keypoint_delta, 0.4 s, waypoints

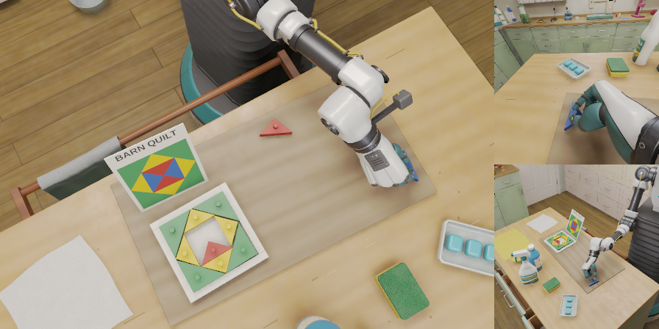R 330 931 238, 60 78 18, 28 0 -96, 0, tips 15 35 124, 16 58 125, 6 44 70, -10 40 62, -21 40 56. Base. Camera 1850, 0 97 25, 100 0 0

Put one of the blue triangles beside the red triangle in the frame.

R498488501501500494499500502t500505498i501496498m500500499r500500500l500500499 B500499500
